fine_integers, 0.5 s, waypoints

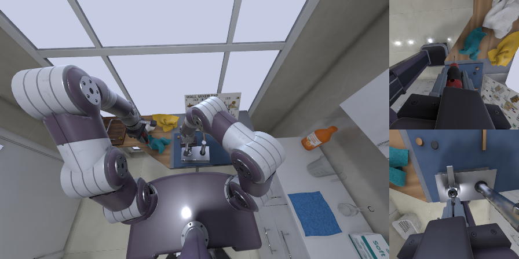R 355 1 163, 0 0 -100, 0 -100 0, 7. L 369 236 318, 0 -1 -100, 96 -27 0, 33. Base. Camera 12 -4 924, 53 -5 -84, -9 -100 0
35515,134,16254,31404,-44,23,732,36856,23567,31822,24994,18953,-32,3340,0,0,0

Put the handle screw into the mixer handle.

36052,472,14738,31463,-261,141,0,36768,23561,31876,24995,18954,-42,2342,-3,-1,-2
